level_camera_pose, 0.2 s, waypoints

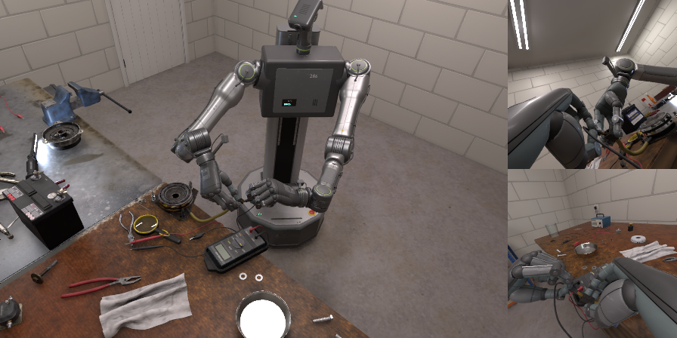R -27 859 798, 66 74 -10, -18 3 -98, 10, tips 17 43 148, 29 70 149, 11 72 150, -12 52 66, -26 50 60. L 12 836 779, -88 45 -17, 45 89 4, 0, tips 21 -44 128, 23 -63 130, 8 -54 75, -12 -51 67, -26 -50 61. Camera 1843, 3 66 75, 100 -4 0
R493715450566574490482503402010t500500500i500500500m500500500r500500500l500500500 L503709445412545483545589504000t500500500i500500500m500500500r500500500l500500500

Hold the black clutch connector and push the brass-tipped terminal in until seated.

R493715450566574490483502402000t505538483i496483493m496479490 L502710445412545483545589504000t503478486i504519486m500501500l501500500
